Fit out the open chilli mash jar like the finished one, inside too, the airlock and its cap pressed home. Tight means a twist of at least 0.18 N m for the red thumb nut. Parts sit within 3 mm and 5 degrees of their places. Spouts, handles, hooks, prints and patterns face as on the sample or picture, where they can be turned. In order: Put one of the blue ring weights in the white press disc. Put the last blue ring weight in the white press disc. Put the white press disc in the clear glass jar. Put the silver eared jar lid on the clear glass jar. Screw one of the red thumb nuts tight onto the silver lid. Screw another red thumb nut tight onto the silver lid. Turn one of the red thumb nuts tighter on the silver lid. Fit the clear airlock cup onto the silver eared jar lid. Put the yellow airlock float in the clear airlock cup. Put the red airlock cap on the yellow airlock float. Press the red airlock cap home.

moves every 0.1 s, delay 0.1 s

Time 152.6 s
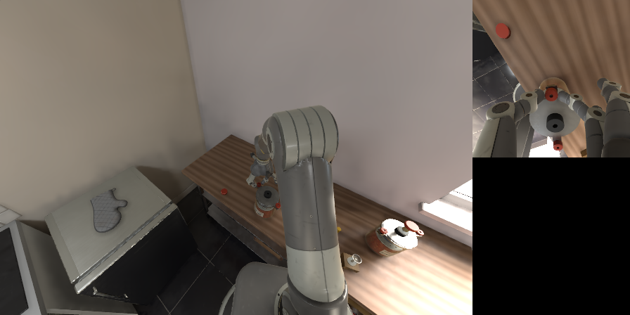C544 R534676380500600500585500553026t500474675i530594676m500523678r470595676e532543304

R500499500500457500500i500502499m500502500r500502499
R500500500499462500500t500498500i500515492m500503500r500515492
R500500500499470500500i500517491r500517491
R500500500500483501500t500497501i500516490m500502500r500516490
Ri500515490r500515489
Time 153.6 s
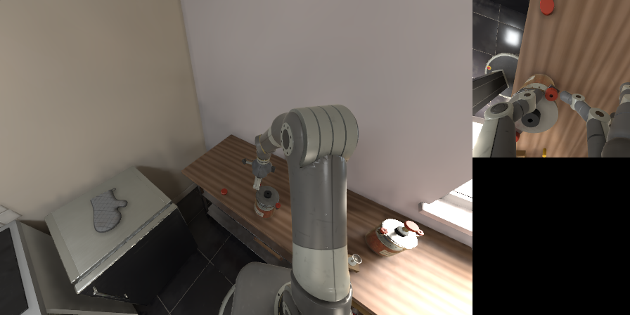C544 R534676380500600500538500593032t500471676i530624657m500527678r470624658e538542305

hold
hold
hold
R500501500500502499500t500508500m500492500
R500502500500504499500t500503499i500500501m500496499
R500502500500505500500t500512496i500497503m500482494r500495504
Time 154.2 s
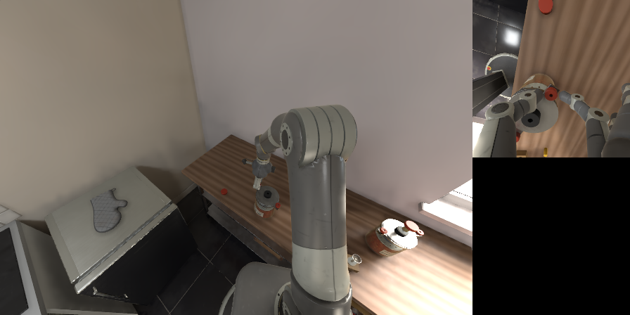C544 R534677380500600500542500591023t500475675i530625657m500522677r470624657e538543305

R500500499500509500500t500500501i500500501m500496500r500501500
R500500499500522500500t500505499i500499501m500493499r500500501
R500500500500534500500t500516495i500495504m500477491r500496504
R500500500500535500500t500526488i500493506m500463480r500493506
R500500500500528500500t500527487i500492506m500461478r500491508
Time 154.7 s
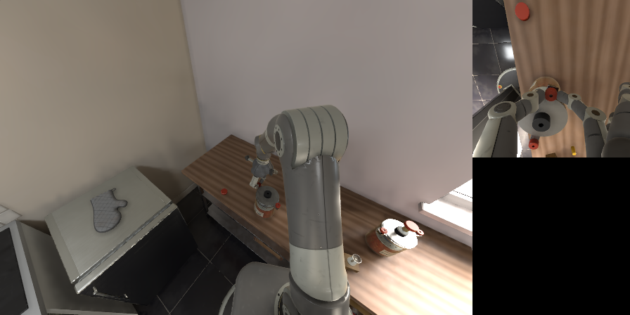C544 R534677380500600500580500560018t500478675i530618662m500519677r470618663e534543305

R500500500500516500500t500528487i500492506m500460478r500491507
R500499500500506500500i500492506r500492506
Ri500492505r500494504
Ri500492505
Ri500492505r500498501
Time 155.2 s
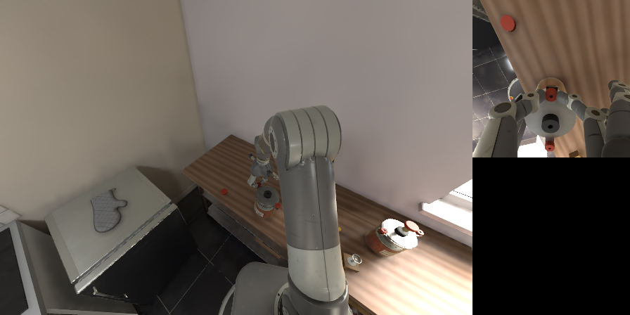C544 R534677380500600500585500553018t500478675i530606671m500519677r470608670e532543305

Ri500492505r500496502
Ri500493504r500495503
Ri500496502r500495503
Rr500495503
hold
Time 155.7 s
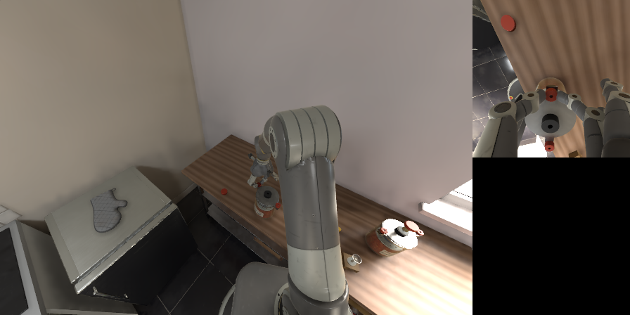C544 R534677380500600500585500553018t500478675i530599675m500519677r470602674e532543305

Ri500498500r500498501
hold
Ri500497501r500499500
hold
Rr500498500
Rr500497501
R500499500500513500500r500496502e493500499
R500499500500533500500
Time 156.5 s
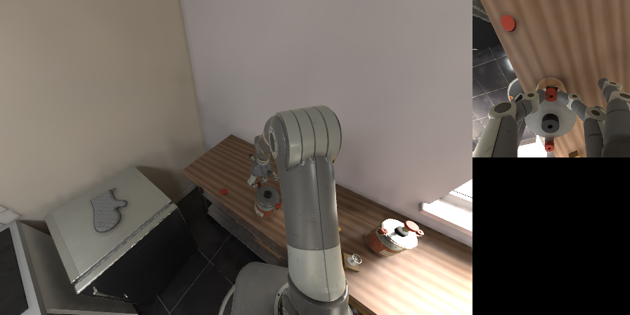C544 R534677380500600500592500540018t500478675i530595676m500519677r470596676e531544305

R499499499500535500500
R499499499500518500500
R499499499500505501500
R499499499500502501500
hold
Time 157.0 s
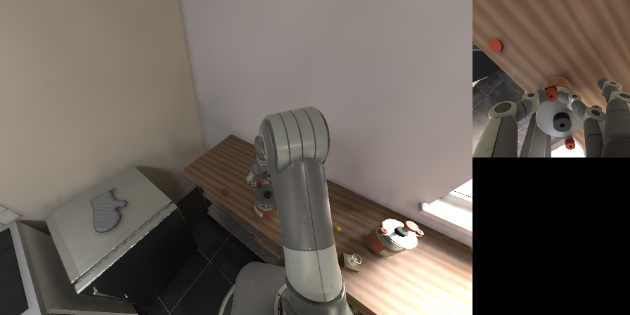C544 R535677380500600500599500516018t500478675i530595676m500520677r470595676e528544304

hold
hold
hold
hold
hold
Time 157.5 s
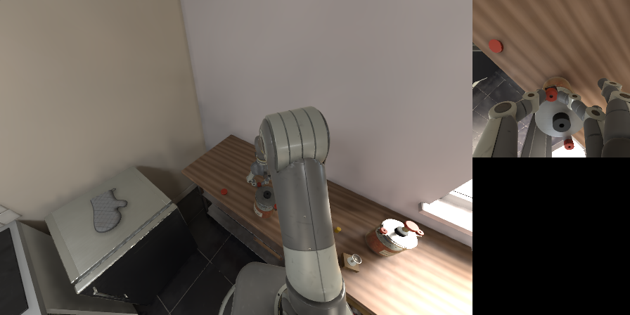C544 R535677380500600500599500516018t500478675i530595676m500520677r470595676e528544304

hold
hold
hold
hold
hold
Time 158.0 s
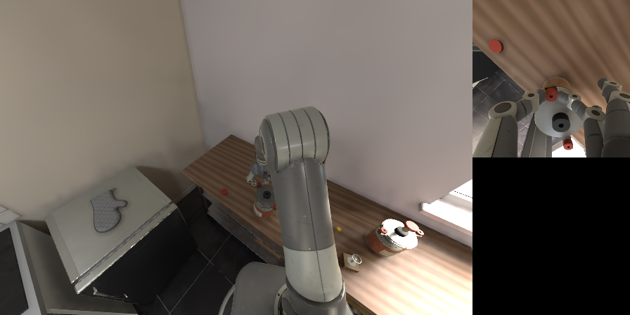C544 R535677380500600500599500516018t500478675i530595676m500519677r470595676e528544304

hold
hold
R500499499500497500500t500515494m500476490
R500499499500495500500t500501500m500497500
R500499499500495500500t500499500m500501500
R500499499500496500500t500498500m500502500
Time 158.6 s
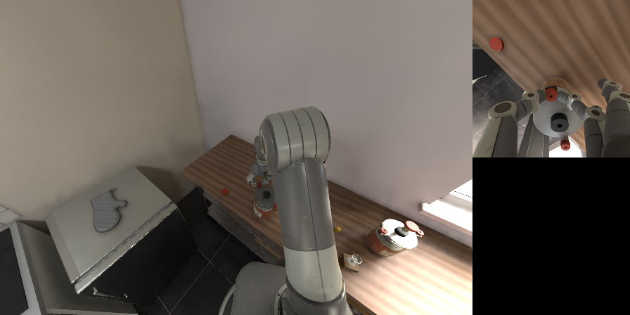C544 R534677380500600500598500522021t500477675i530595676m500521678r470595676e529544304

R500498500t500497499m500503499
R500496500500499500500t500493500i500507497m500507500r500507497
R500491500t500484500i500516491m500516500r500517491
R501485499t500478501i500517490m500522501r500521487
R507485494500501500500i500516490r500517488
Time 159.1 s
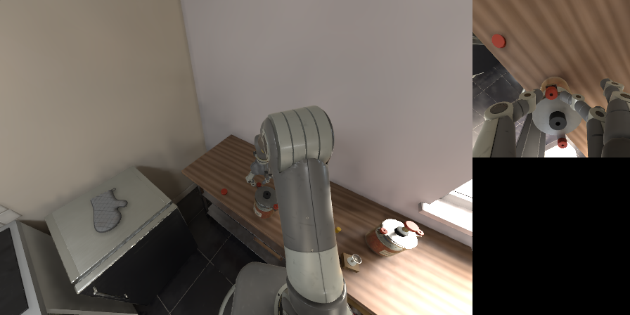C544 R535673379500600500597499524051t500463676i530608669m500537678r470610669e529542302

R515488487500502500500i500513490r500513490
R526492478499503500500i500511492r500508493
R536493471499505500500i500507494r500505495
R543495466500506500500i500504496r500502498
R546497462500506500500t500499500r500503497
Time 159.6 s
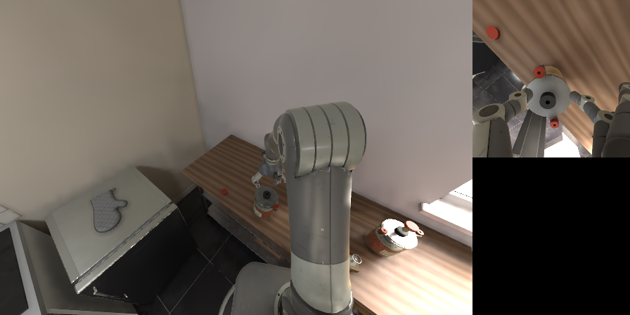C544 R548668369500600500598500518070t500452676i530623658m500546678r470620661e537535292

R547499461500506499500r500503497
R546502462499505499500i500501499r500503497
R546506462499506499500i500501500r500503497
R546510462499506499500r500503497
R545513462499506499500r500503497
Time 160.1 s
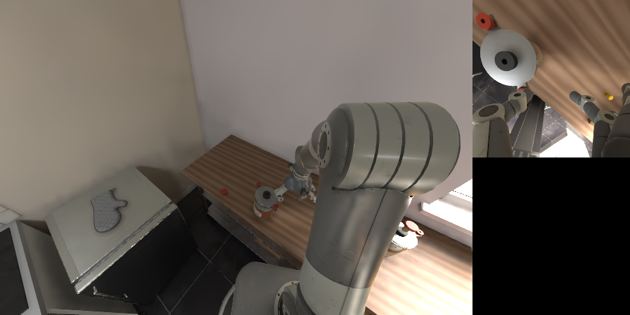C544 R574670347501600500600499507071t500452676i530625656m500546678r470618663e546531282

R545515463500506499500r500503497
R545516463500506499500r500504497
R545516463499506499500
R545516463499505499500
R546517463500505499500r500505496
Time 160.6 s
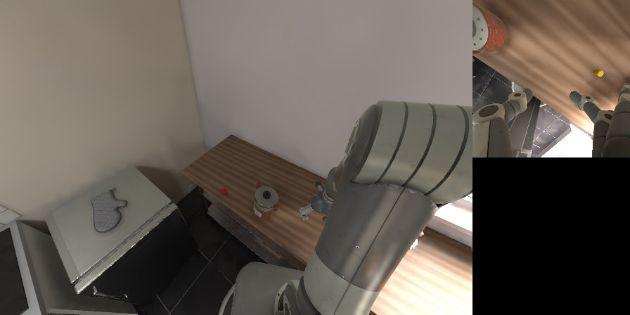C544 R602679324502600500600498495071t500452676i530625657m500546678r470620662e556532285

R545517463500506499500r500505496
R545516462500506498500r500504496
R545516463500506498500
R543516464500506499500r500503497
R538514469499505499500r500503497
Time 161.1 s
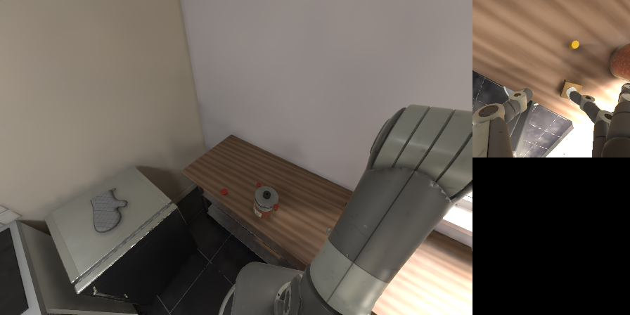C544 R627689304502600500599498483071t500452676i530625657m500546678r470621660e573537289

R531511475499504499500
R518510485r500505496
R508509492500501499500
R503505497r500503497
R501502500
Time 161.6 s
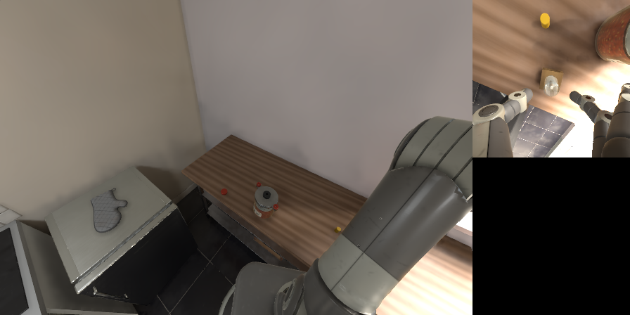C544 R637694296503600499598497479071t500452676i530625657m500546678r470625657e583541290

hold
hold
hold
hold
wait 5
R499507500t500508500m500491500
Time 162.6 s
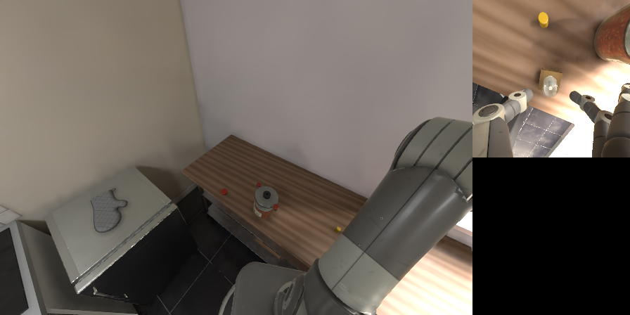C544 R637694296503600499598496479071t500452676i530625657m500546678r470625657e583541290

R499514500t500512500m500488500
R500519500t500512500m500488500
R500521501t500512500m500487500
R500517500t500512500m500487500
R500510500t500505500m500497500
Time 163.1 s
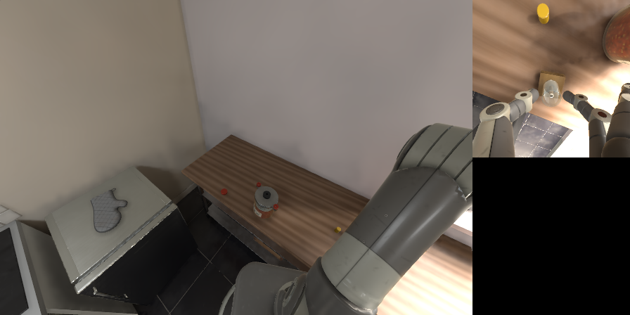C544 R637704296503600499598497480037t500467676i530625657m500528679r470625657e590546293

R500504500t500508498i500498501m500489497r500497503
Rt500516495i500495504m500476491r500493506
R500500500t500525491i500493506m500464484r500493506
Rt500526490i500492506m500464483r500492506
Rt500526490i500492506m500463483r500492506
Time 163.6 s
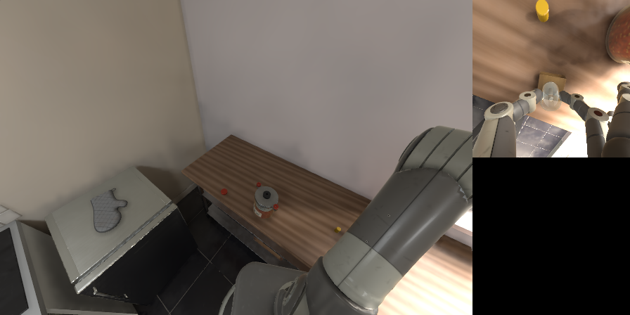C544 R637705296503600499598497479029t500472675i530618663m500524677r470617663e591547293

Rt500525490i500492506r500492506
R500499500i500492505r500492505
R500493500i500492505m500464483r500492505
R499485500t500524491i500492505r500492505
R496480502i500492505r500492505
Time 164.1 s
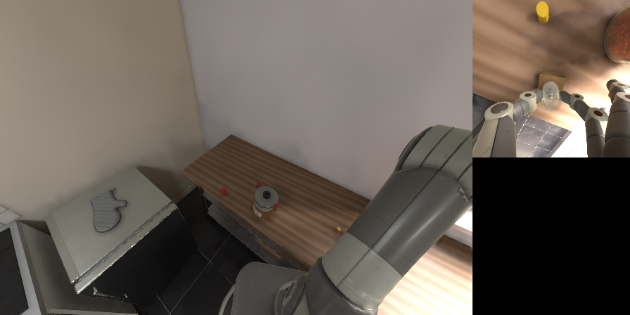C544 R636702296503600499598496479028t500472675i530605671m500524677r470605671e588545292

R491478507i500492504
R479479515
R469481523
R461482529i500497501e465486493
R457481531e467485486
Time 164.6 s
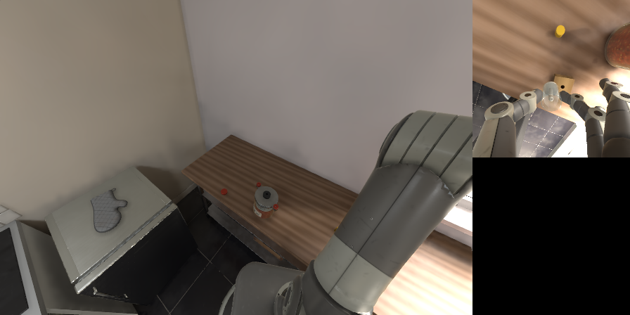C544 R621689308504600499598496479028t500472675i530596676m500524677r470599675e572537289

R456479532e466486486
R455478534
R454479535
R454479534
R454479534
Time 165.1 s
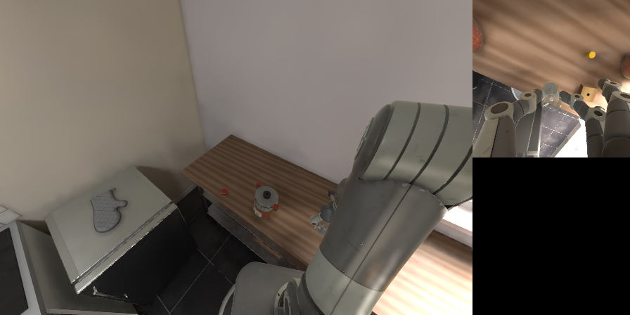C544 R595677326504600499598496479028t500472675i530595676m500524677r470599675e554530281

R454479534
R454479535
R454479534
R454479534
R454479534
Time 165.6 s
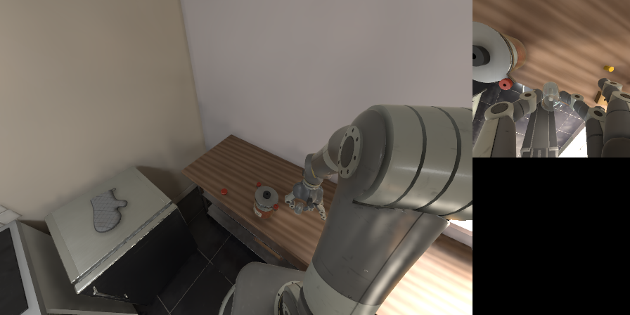C544 R569665345504600499598496479028t500472675i530595676m500524677r470599675e545529277

R453482535
R453486535
R458492531
R465497526
R477503517
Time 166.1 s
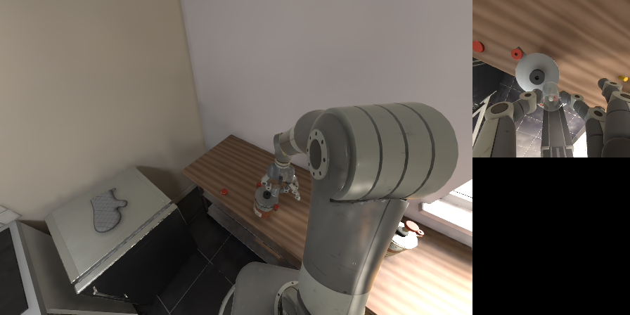C544 R548660361504600499598496479028t500472675i530595676m500524677r470599675e538531283

R488507510
R496505505
R499502501
hold
hold
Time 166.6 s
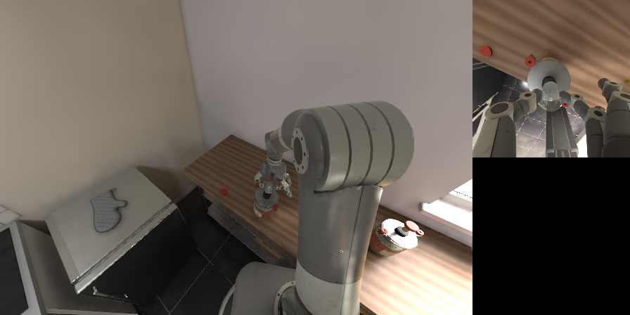C544 R544662364504600499598496479028t500472675i530595676m500524677r470599675e536533286

hold
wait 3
R499500499
R498501499499500500500
R498502499
R499503499
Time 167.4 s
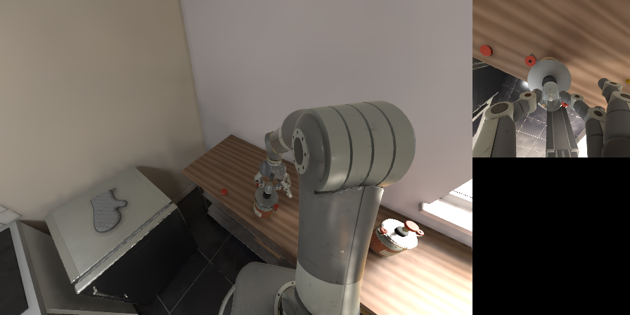C544 R544662363504600498598496479028t500472675i530595676m500524677r470599675e536533286

R500504499
R500504500
R500505501
R500505500
R500505499
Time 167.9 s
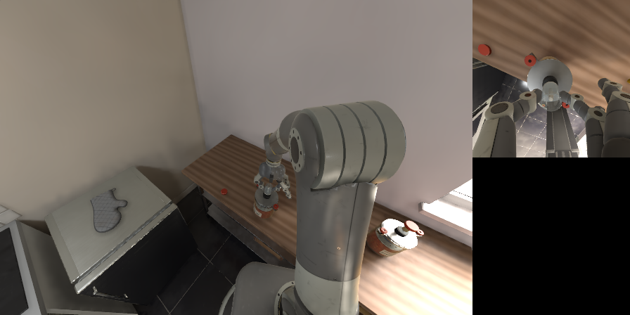C544 R543665363504600498598496480028t500472675i530595676m500524677r470599675e535533288

R500505500
R500505500
R500505500
R500505500
R500504500
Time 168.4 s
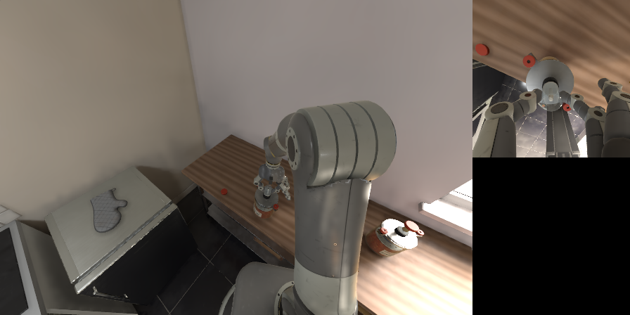C544 R543668363504600498598496479028t500472675i530595676m500524677r470599675e535534290

hold
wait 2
R500502500t500526489m500461481
R500504500t500528488m500459479
R500507500m500458479
R501509500
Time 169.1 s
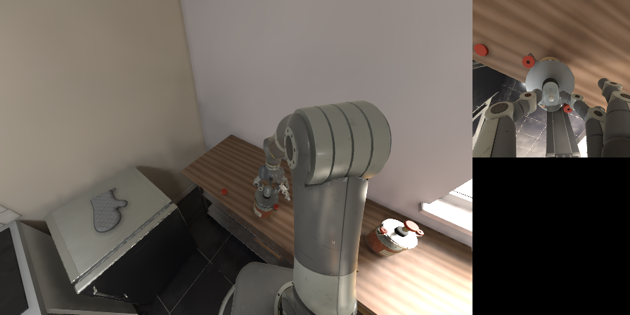C544 R543669364503600499598496479028t500473675i530595676m500525677r470599675e535535291

R501510499
R501510499
R501511499
hold
hold
R501504499t500521493m500467486
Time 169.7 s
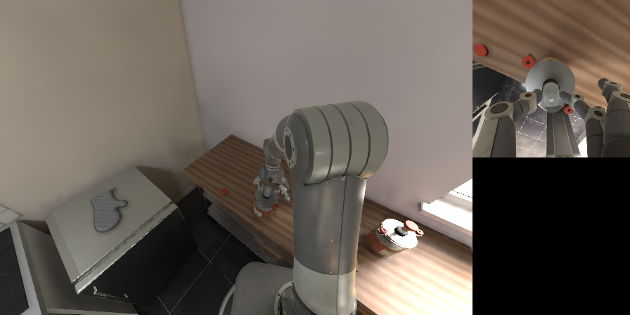C544 R543669364503600499598496479028t500473674i530595676m500525677r470599675e535535291

R501499499t500507498m500488497
R501499499t500499500m500501500
R500499500t500499500m500502500
R500498500t500498500m500503500
R500496500t500497500m500503500
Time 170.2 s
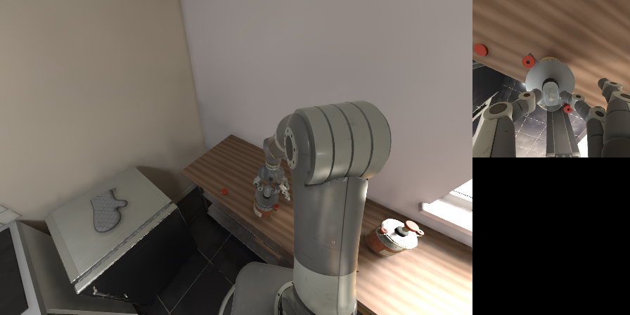C544 R543668363504600498598496479034t500470675i530595676m500528678r470599675e535534290

R501490500t500492500i500514493m500507500r500512492
R501483499t500492500i500520489r500515491
R503476499t500495500i500519488r500516490
R507474497500499500500i500515489m500502500r500513490
R519480494500497500500i500511492r500507494
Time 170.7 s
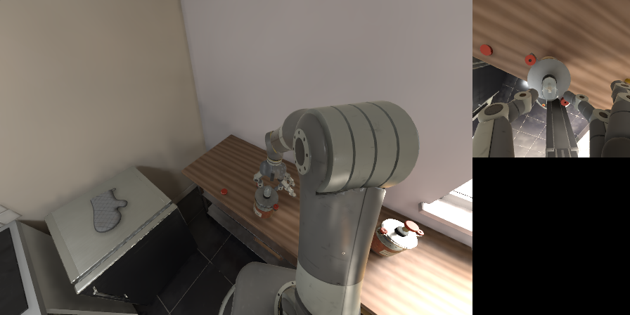C544 R545658363504600499598496480048t500463675i530617663m500534678r470617664e537531283

R532489490500495500500i500507494r500508493
R543502486499493500500i500503497r500509492
R549512484499492500500i500503498
R551521484500492499500i500503497r500504496
R550526484500493499500i500504497
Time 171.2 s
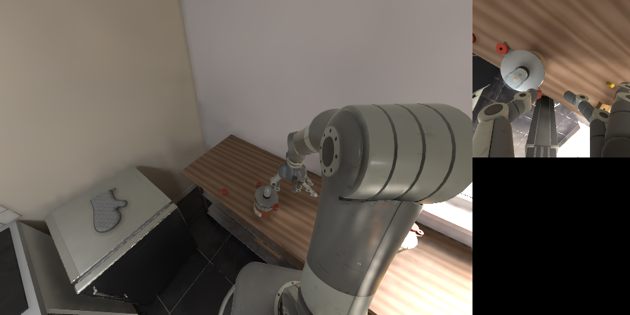C544 R568661355504600499600496493049t500463675i530623658m500535678r470623658e544530281

R549529484500493499500
R549530484501492499500r500504496
R549529484501492499500
R549529484500493499500
R549529484500493499500
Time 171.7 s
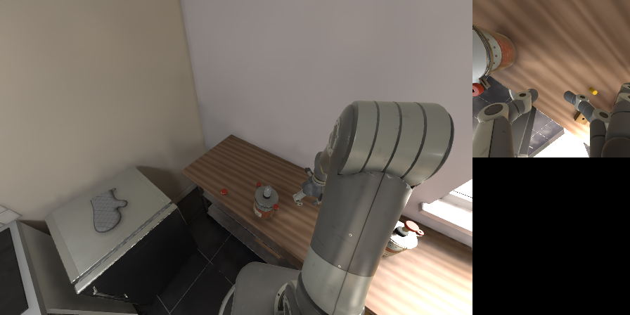C544 R596677347504600500600496508049t500463675i530624658m500535678r470622660e554535293

R549529484501493499500
R548529484501493500500
R548529484500492500500
R549529485501492499500
R548528485501493499500
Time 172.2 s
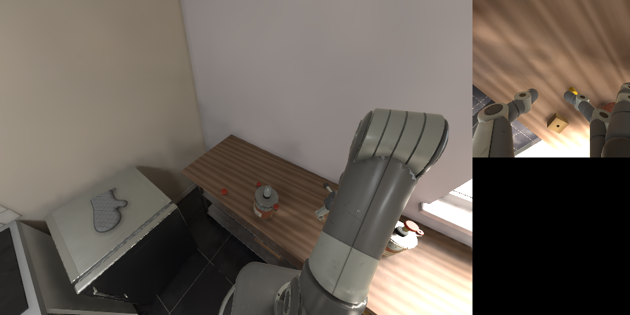C544 R626695337504600501597496524049t500463675i530624658m500535678r470622660e574545302

R541524485501494499500
R533520489501495499500
R521516494501497499500
R510512497500499499500
R503507499
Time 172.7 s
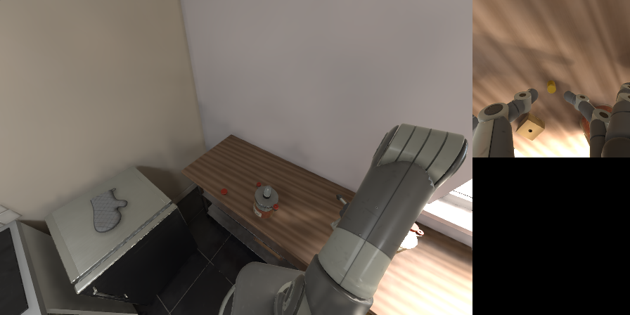C544 R639705333505600501595495531049t500463675i530624658m500535678r470622660e589553304

hold
hold
hold
hold
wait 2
R500507500t500507500m500492500r500503497
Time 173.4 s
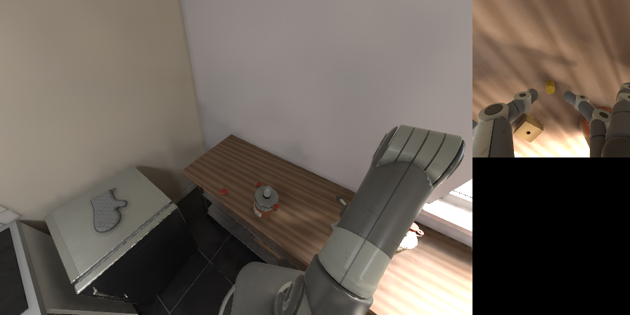C544 R639705333505600501595495531049t500463675i530624658m500535678r470622660e589553304

R499514501t500511500m500488500
R499514501t500511500m500488500
R500510500t500511501m500488500
Rt500511501m500494500
R500501500t500506500m500495500
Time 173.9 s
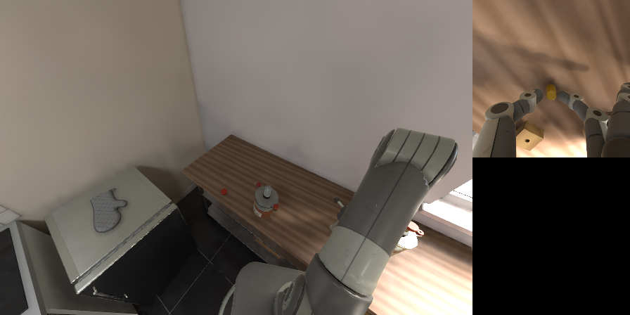C544 R639711333505600501595495531021t500475676i530624658m500520678r470621661e592557307

Rt500501500m500499500
Rt500502499i500499500m500493498r500503498
Rt500503498i500496503m500492497r500499501
Rt500504498i500494505m500492497r500496503
R500499500i500497503r500494505
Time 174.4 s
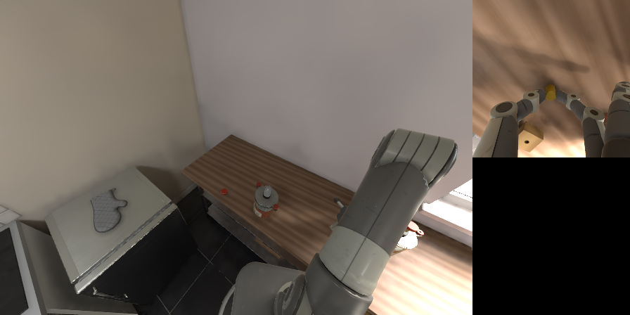C544 R639711333505600501595495531016t500478676i530616664m500518678r470620661e592557307

R499494500i500499501r500495504
R495487502r500495504
R484481505
R471479509
R461474513i500499501r500499500
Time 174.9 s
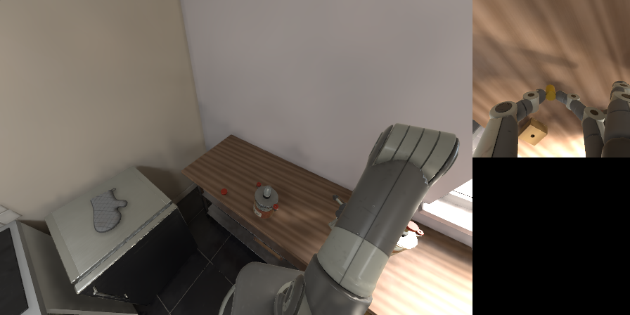C544 R629702336505600502595494530016t500478676i530615665m500518678r470613667e584551305

R454470515
R451468516
R450468516r500495503
R451468516r500493504
R451468516
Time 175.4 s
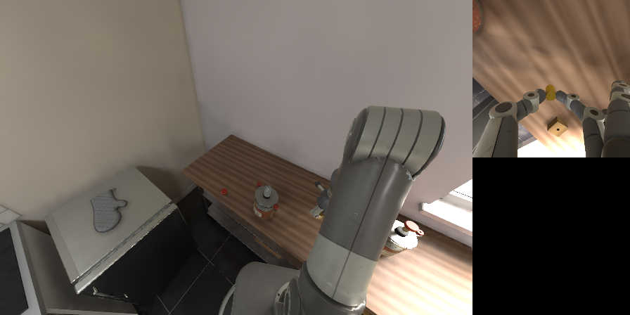C544 R602684345506600502595494530016t500478676i530614666m500518678r470607670e561538297

R451468516
R451468516
R451468516
R451468516500499501500
R451468516
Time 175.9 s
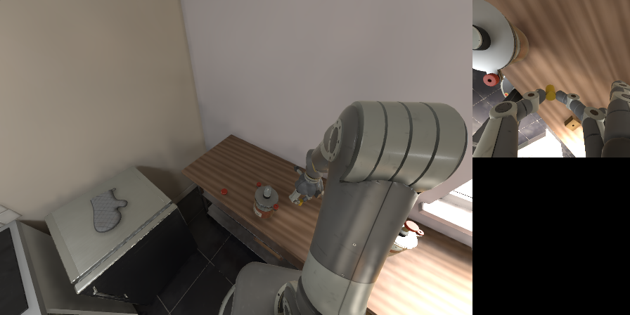C544 R574666353506600502595494531016t500478676i530614666m500518678r470606670e547531284

R451468516
R451469517
R452472516
R458482514
R465493512
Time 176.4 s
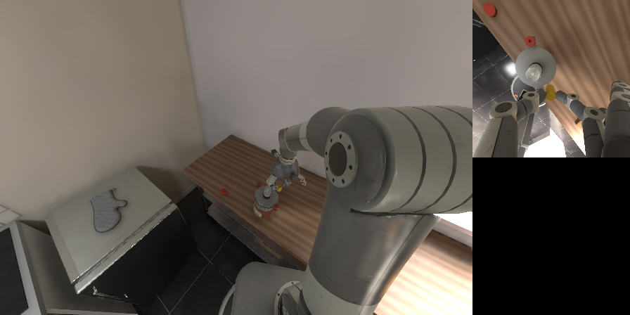C544 R551652361506600502595494531016t500478676i530614666m500518678r470606670e542529277

R476502508
R486506505
R494505502
R499502500
hold
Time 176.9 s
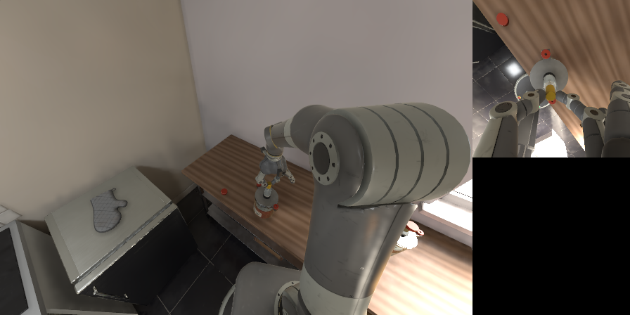C544 R543654363505600502595495531016t500478676i530614666m500518678r470606670e540530280

hold
hold
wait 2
R500501500499500499500
R500503501
R500507501
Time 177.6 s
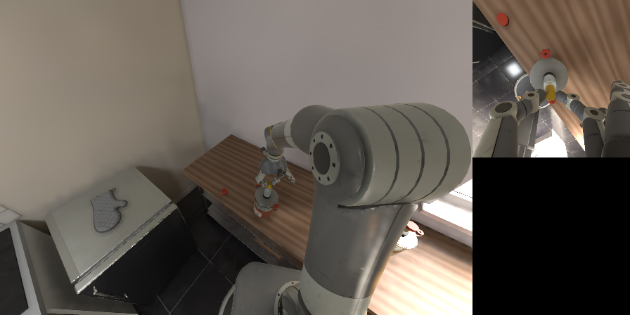C544 R543654363506600501595494531016t500478676i530614666m500518678r470606670e539530280

R500509500
R500509499
R500508500
hold
hold
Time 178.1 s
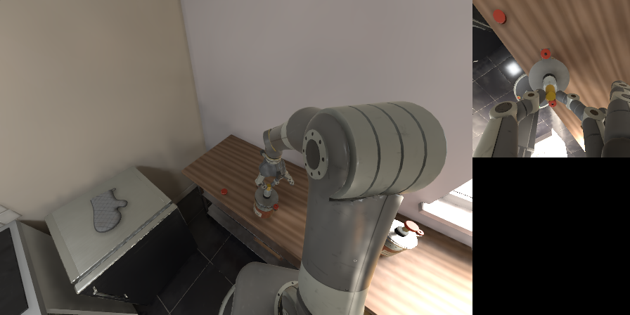C544 R543658363506600501595494531016t500478676i530614666m500518678r470606670e539531283

hold
Rt500503499m500495498
R500499500t500501500m500498500
Rt500499500m500501500
R500498500t500498500m500502500
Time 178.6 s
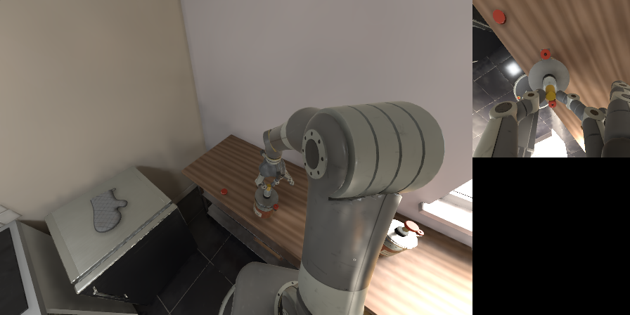C544 R543658363506600501595494531019t500477676i530614666m500519678r470606670e539531283

R500495500t500496500m500503500
R500493500t500495500m500504500
Rt500491500i500505496m500510500r500509494
R501498499t500493500i500508494r500513492
Ri500507494r500512491
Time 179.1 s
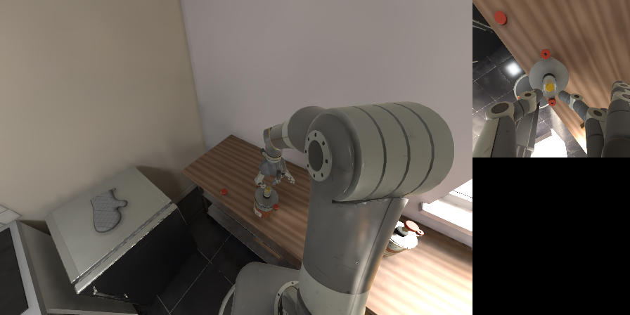C544 R543656363506600501595494531035t500469676i530618663m500528678r470614666e539531281

R500500500i500506495m500503500r500510493
Ri500505496r500505495
Rr500503497
Rr500505496
Rr500503497
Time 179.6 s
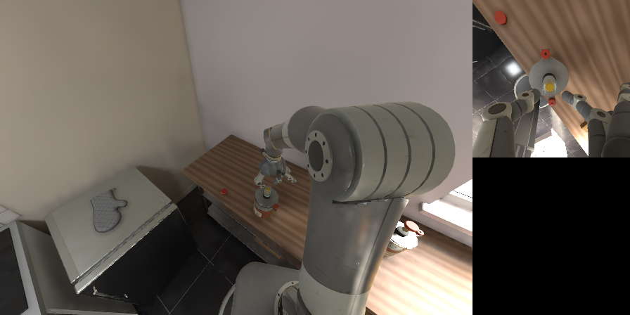C544 R543656363506600501595494531040t500467676i530624657m500530678r470620661e539531281

hold
Rr500505496
R499500500t500496500m500504500r500503497
R494501503t500488500m500512500
R487502507t500481500m500519500r500505496
R476504513r500503497
